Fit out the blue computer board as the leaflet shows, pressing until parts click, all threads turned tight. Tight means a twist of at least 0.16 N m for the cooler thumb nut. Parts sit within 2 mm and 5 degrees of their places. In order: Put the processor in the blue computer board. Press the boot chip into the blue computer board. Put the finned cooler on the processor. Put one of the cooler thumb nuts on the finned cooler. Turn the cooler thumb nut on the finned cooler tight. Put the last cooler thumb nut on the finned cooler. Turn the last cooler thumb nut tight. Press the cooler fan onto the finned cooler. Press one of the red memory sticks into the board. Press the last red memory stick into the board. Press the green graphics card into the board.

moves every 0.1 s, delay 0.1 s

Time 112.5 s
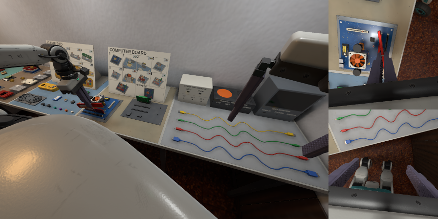C546 R553551281500600500578500438128e598496223 L395605357500600499493499400005e375517288 E538546

L496516499500512501500
L499510500
Le499504500
hold
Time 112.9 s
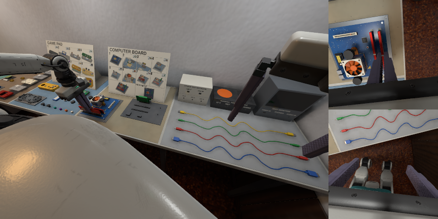C546 R553551281500600500578500438128e598496223 L392613356499600500472500404005e375518288 E538546

L501500500500500499500
hold
hold
hold
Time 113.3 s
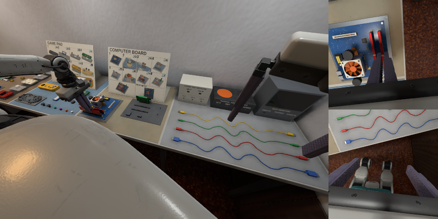C546 R553551281500600500578500438128e598496223 L393613356500600500472500404005e375519288 E538546

L499502500
L499504501
L499505501500501500500
L500505500
L500505500
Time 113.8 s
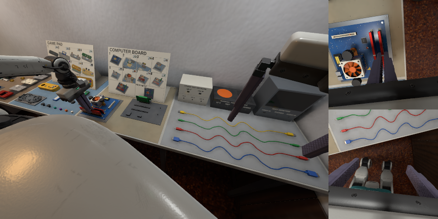C546 R553552281500600500578500438128e598496223 L392615356500600500472500404005e375519289 E538546

L500505500
L500505500
L500506500
L500508500
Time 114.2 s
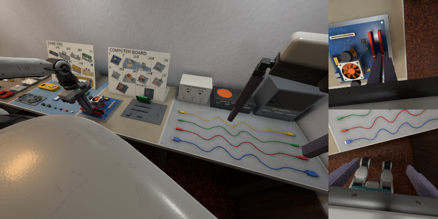C546 R552552281500600500578500438128e598496223 L392616356500600500472500404005e375519289 E538546

L500510500
L500513500
L500515500
L500517500
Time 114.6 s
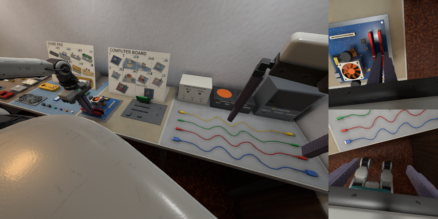C546 R552552281500600500578500438128e598496223 L392616357500600500472500404005e375520290 E538546

L500520500
L500521500
L499503502
L499503501
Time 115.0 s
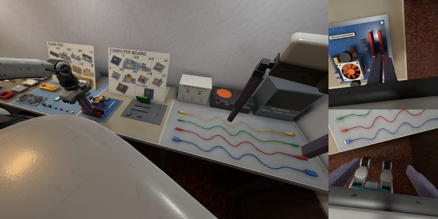C546 R552552281500600501578501438128e598496224 L392617357500600501472500404005e375520291 E538546

hold
hold
hold
hold
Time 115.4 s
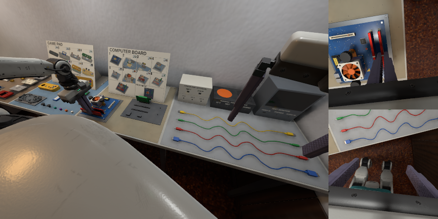C546 R552551281500600500578500438128e598496223 L392616356500600500472500404005e375519290 E538546

L500502501500500499510
L500501501500500499508
hold
hold
hold
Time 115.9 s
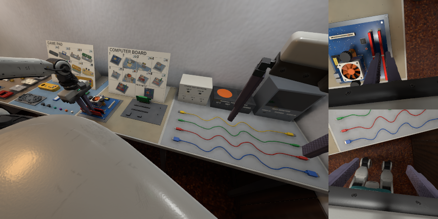C546 R553551281500600500578500438128e598495223 L392616356500600500472500404013e375519289 E538546

hold
R500501500
hold
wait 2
L500486500
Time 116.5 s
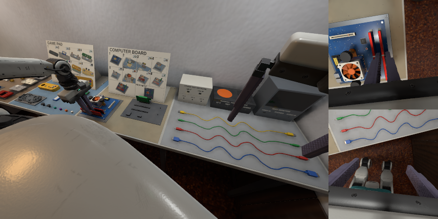C546 R553552281500600500578500438128e598496223 L392617356501600500472500404013e375519289 E538546

L504471501500500500504
L517466506
L532470511500500501508
L543481515500501501500
